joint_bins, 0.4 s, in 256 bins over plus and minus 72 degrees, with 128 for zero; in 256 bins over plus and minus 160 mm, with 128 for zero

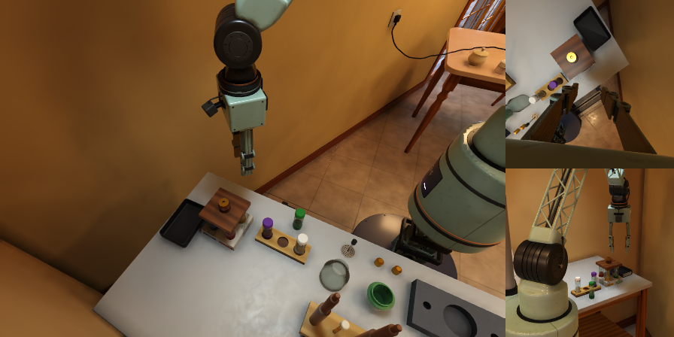R joints -29 36 109 -2 34 165, 677 349 244, 3 -1 -100, 72 -70 3, 61. Torso joints 153. Camera 416 755 771, 32 -56 -76, -88 -47 -2

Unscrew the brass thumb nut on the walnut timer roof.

119 133 114 129 139 135 89 128
